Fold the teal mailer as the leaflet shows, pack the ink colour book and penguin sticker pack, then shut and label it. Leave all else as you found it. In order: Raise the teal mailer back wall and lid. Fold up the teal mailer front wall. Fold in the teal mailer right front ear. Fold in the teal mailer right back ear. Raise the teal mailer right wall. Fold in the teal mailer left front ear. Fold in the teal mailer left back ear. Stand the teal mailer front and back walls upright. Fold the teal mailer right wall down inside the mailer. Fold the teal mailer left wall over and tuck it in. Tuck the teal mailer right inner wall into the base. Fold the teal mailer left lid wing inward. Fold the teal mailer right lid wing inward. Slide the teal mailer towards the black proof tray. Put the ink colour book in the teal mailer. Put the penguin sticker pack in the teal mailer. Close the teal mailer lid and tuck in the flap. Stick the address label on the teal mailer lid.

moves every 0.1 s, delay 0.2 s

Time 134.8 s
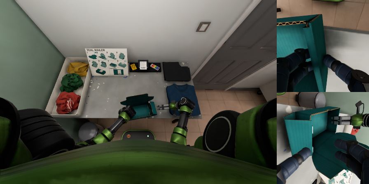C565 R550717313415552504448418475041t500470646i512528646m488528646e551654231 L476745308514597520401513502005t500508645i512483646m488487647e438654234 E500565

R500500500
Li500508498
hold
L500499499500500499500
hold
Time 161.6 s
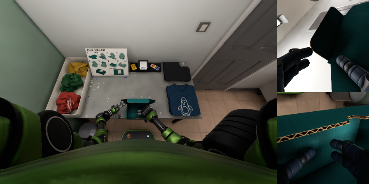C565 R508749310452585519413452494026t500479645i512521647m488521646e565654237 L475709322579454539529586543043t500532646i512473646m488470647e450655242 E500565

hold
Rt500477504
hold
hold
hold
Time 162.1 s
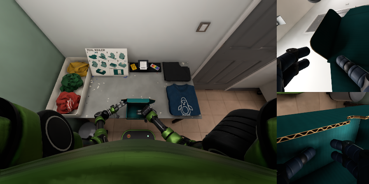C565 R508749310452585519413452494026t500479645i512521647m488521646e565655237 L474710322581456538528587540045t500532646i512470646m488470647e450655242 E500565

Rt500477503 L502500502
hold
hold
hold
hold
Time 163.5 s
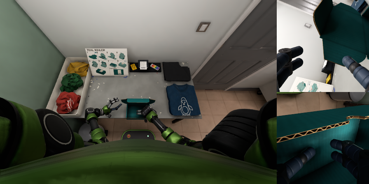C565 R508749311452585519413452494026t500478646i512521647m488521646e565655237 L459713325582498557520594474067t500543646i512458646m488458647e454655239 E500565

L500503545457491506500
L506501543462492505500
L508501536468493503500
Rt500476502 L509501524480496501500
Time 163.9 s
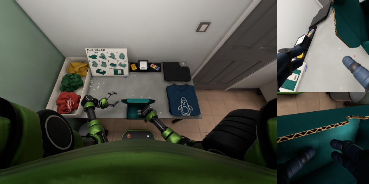C565 R508749310452585519413452494026t500478646i512521647m488521646e566655237 L454715338575536555518569430068t500543646i512458646m488458647e448655248 E500565

L511502511490498499500
L518502499500500498500
L524502492505501498500
Rt500476503 L522502492
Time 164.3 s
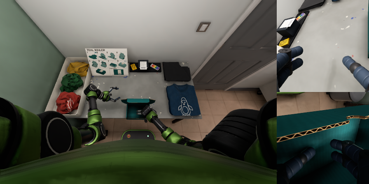C565 R508749310452585519413452494026t500478645i512521647m488521646e565654236 L457716347571553546521547414068t500543646i512458646m488458647e443654259 E500565

L515501495
L507500499502500500500
hold
hold
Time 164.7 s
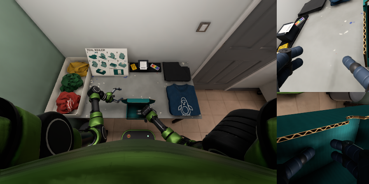C565 R507749311451585519413452494026t500478645i512521647m488521646e565655237 L463717346572550548521550416068t500543646i512458646m488458647e445655256 E500565

hold
Rt500476504 L502501475499498499500t500496500i500504500m500504500
L504503452497496499500i500505500m500505500
L512505442494495498500t500495500i500505500
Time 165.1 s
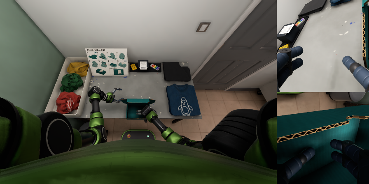C565 R508749310452585519413452494026t500478645i512521647m488521646e565655237 L464717345572549548521551417068t500543646i512458646m488458647e446655255 E500565

L521504452492494498500t500495500i500505500m500505500
L530505468489494497500t500495500i500505500m500505500
L535506481487493496500t500495500i500505500m500505500
L535506493487494495500t500495500i500505500m500505500
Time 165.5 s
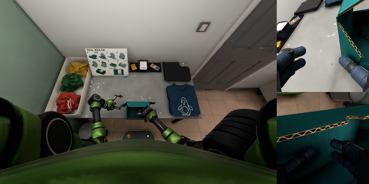C565 R508749311452585519413452494027t500477646i512521647m488521646e566655237 L467718329571551549527545415054t500535646i512464647m488463647e450655241 E500565

L533505500489496495500t500495500i500505500m500505500
Rt500478503 L526504506492498496500t500495500i500505500m500505500
L519502509494499497500t500495500i500505500m500506500
L512502509496499498500t500496500i500505500m500506500
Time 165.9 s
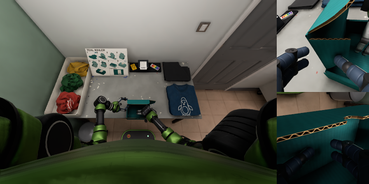C565 R508749311452586519412452494027t500477646i512521647m488521646e565654237 L478720325570554546534531411041t500527645i512469647m488469647e451655236 E500565

L508502507497499499500t500496500i500505500m500506500
Rt500479503 L507502505498500499500t500496500i500505500m500506500
L506502504498500499500t500501500i500505500m500506500
L506501503498500499500i500505500m500506500
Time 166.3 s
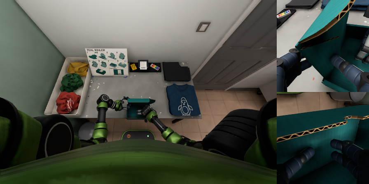C565 R508749311452586519412452494027t500477646i512521647m488521646e565655237 L482721328571555544536526410029t500522645i512475647m488476647e449655239 E500565

L506501503i500505500m500506500
L506501503i500505500m500506500
Rt500480503 L506501504499500500500i500505500m500506500
L506501504i500505500m500506500
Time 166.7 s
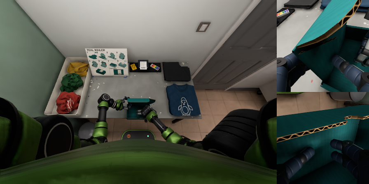C565 R508749311452586519412452494027t500477646i512521647m488521646e565655237 L484721328571555543536524410024t500523645i512480647m488482647e449655241 E500565

L505501504499500499500i500505500m500506500
L503501502i500505500m500506500
Rt500481502 Li500505500m500506500
Li500505500m500502499
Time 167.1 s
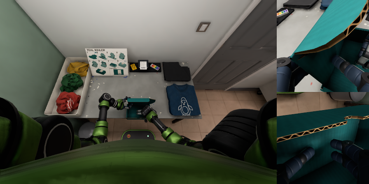C565 R508749311452586519412452494027t500477646i512521647m488521646e565655237 L486722330572555542536523410018t500523645i512486647m488489647e448655242 E500565

Lt500501500i500505500
Li500505500
Li500503500
Rt500481503 Lt500496499i500503498m500504498
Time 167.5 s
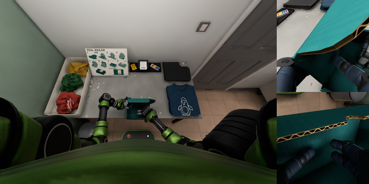C565 R508749310452586519412452494027t500477645i512521647m488521646e565655237 L486722329572555542536523409016t500524645i512491647m488491647e448655242 E500565

L500500499500500501500t500495499i500503498m500505499
L498500498t500498500i500501500m500501500
L494499497500500503500t500502500i500498501m500498501
R502506498 L487497497500500506500t500504500i500497501m500496500
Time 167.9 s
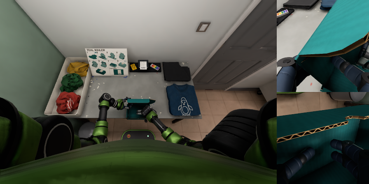C565 R508749310452586519412452494027t500477645i512521647m488521646e565655237 L486722329572555542536523409013t500523645i512493646m488492646e448655242 E500565

Rt500481504 L480495497500499511500t500505500i500496500m500495500
R501503498 L471492497500499517500t500504500i500496500
R500498499 L464488497500499521500
R498490500500502501500t500482503 L461485498500499523500
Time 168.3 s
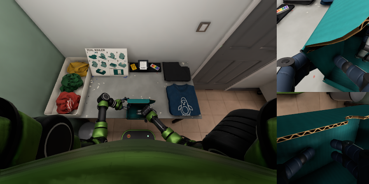C565 R508749310452586519412452494027t500477645i512521647m488521646e565655237 L481721328567561543534526410022t500528645i512489648m488487647e449655240 E500565

R494482500499504502500 L465485497500500521500i500498500m500498500
R489478500497508505500t500490501 L478491495501502515500t500498500i500491499m500493500
R484476501495512507500t500505499 L493499490503507509500t500496500i500492499
R487474500493516509500t500515497 L505510479508515506500t500494500
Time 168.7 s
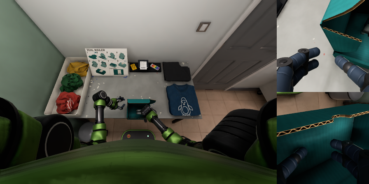C565 R506745310451585520413451497043t500462649i512521647m488521646e566654235 L468716327549576543527534410026t500529645i512486648m488486647e450655235 E500565

R493470500492518509500t500516497 L510517467513523507500t500494501
R507470499492518509500 L511522454516531511500t500496500
R521473498492517510500 L511522449518537514500t500498500
R537476498491518512500 L515521453519538515500
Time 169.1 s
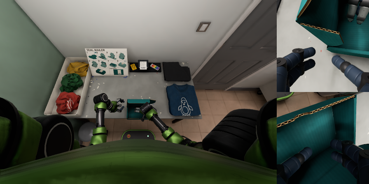C565 R502735310447582523419443517030t500475646i512521647m488521646e566654234 L469720320551576541507544411027t500523646i512479647m488480647e450654230 E500565

R548478499490519515500 L519519464517536515500
R558480500489522518500 L526516479515531513500
R564483500489523520500 L531514492513528511500
R567487502489524521500 L537515502512528511500
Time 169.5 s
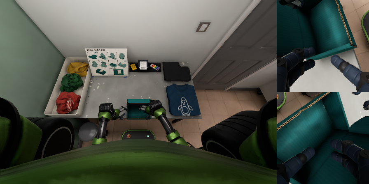C565 R515727311441576526435436540027t500477646i512521647m488521646e566653227 L474727305554577535462559429026t500522645i512479647m488480647e447650217 E500565

R568489504490524521500 L543516510512530512500
R564492508490522519500 L548518515513534514500
R556494513490519516500 L552520519515537516500
R546496522490516513500 L546523519515537516500
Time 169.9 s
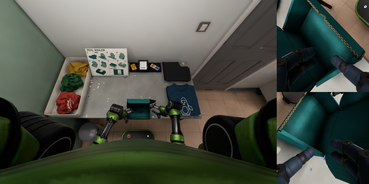C565 R534722312432566534462430560027t500477646i512521647m488521646e555652221 L485731305554579529437561452026t500522645i512479647m488480647e439651220 E500565

R536496529490514512500 L531524517513533513500
R525495536491513512500 L511525513509526510500
R514493539491512511500 L496526509507519507500
R503493543491512511500 L489525505505511503500
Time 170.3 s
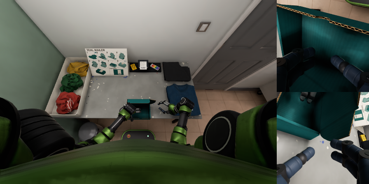C565 R552720319429557542491434575027t500477646i512521647m488521646e551654232 L500740311549585519414551498026t500522645i512479647m488479647e439654235 E500565

R493492548491512511500 L489523501502503500500
R487491551491513511500 L493519499500498499500
R485491550491512511500 L497515499499496499500
R488493537493509508500 L499509498499496499500
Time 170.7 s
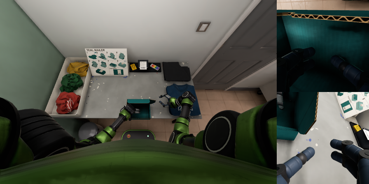C565 R554718332428552546509441580027t500477646i512521647m488521646e558655246 L498748313548586517412547512026t500522645i512479647m488479647e442655238 E500565

R494498518497504504500 L500504497t500506503
R498500502500501500500 L500501497t500509504
Lt500510504
Lt500511504
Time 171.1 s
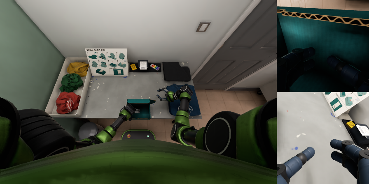C565 R550716346428549550523450583027t500477646i512521647m488521646e562654257 L497750314548586518412547508019t500516643i512479647m488479647e442655239 E500565

R500500498 Lt500512504
Lt500513504
L499503497499500500500
Lt500514504
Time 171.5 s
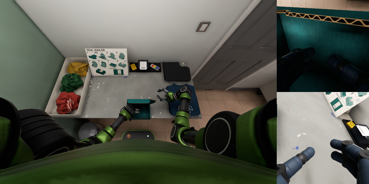C565 R550716346429549550523449583027t500477646i512521647m488521646e562655256 L498749314549585519413548508021t500517644i512479647m488479647e442655239 E500565

Lt500515503
R501499499t500492500i500508500m500508500 Lt500515503
R505500499498499500500t500484500i500517500m500517500 Lt500516503
R505501499497498500500t500481500i500520500m500520500 Lt500517503
R500501499
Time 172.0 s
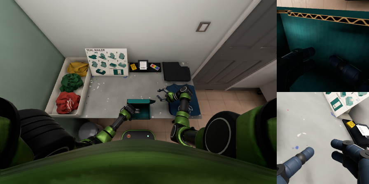C565 R550716346429549550523449583033t500474646i512524647m488524647e562655256 L498749314549585518413548508022t500519645i512479647m488479647e442655239 E500565

R494501498 Lt500517504
R489500498500500500500 Lt500518504
R486500498
R484501498 Lt500519504
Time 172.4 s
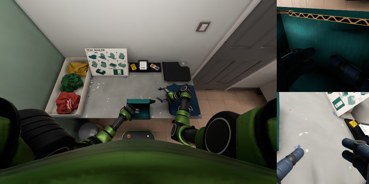C565 R550717345428550547521451585066t500458646i512541647m488541647e563654258 L498749314549585518413548508023t500519645i512479647m488479647e442655238 E500565

R484502498 L497505498t500519503
R485501498 Lt500520503
R489501498
R494500499
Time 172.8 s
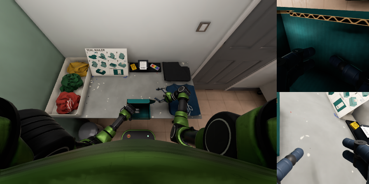C565 R545717345428550547522451585067t500458646i512542647m488542647e561655256 L498749314549585518413548508023t500520645i512479647m488479647e442655239 E500565

R498500500 Lt500521504
hold
Lt500522504
Lt500522503
Lt500523503
hold
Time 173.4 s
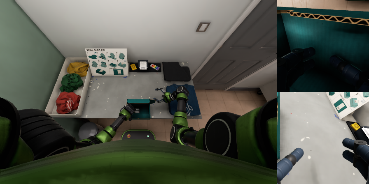C565 R543717345428550547522451585067t500458646i512542647m488542647e561655255 L498749314549585518413548508024t500520645i512479647m488479647e442655239 E500565

Lt500523503
hold
R498499500 Lt500524503
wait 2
Lt500524503
Lt500525503
hold
R498500496t500504500i500496500m500496500
R497501473499501500500t500505500i500495500m500495500 Lt500525503
R495502450498503500500m500495500
R488502442495504501500t500505500i500495500m500495500 Lt500526503
R480502452493505502500t500505500i500495500m500495500
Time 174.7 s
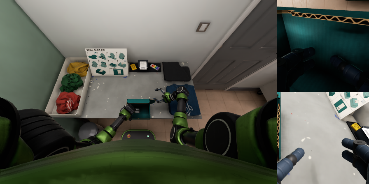C565 R543717343428550547522451585062t500460646i512539647m488539647e560655253 L498749314549585518413548508024t500521645i512479647m488479647e442655239 E500565

R471504469489506504500t500505500i500495500m500495500
R465506482487507504500t500505500i500495500m500495500
R465506493487506505500t500505500i500494500m500495500
R467505501489504504500t500505500i500494500m500495500 Lt500523503
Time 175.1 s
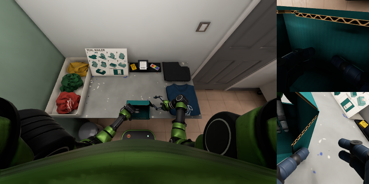C565 R538718327430553548527458587049t500468646i512534647m488534647e555655238 L498749315549585518413548508027t500523645i512479647m488479647e442655239 E500565

R474504506491502504500t500504500i500494499m500495500
R481503508494501503500t500504500i500494499m500495500 Lt500522503
R488501508496501502500t500504501i500494500m500495500
R491502507497501501500t500504500m500495500
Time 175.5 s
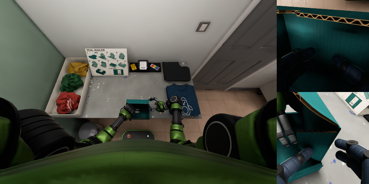C565 R527720325430556544534472590036t500475645i512528647m488528647e556655237 L498748314548586518412548508027t500524645i512479647m488479647e442655239 E500565

R493501505498501501500t500504500i500496500m500495500
R493502504498501501500t500499500i500495500m500495500 Lt500521504
R494501503t500499500i500495500m500495500
R494501503i500495500m500495500
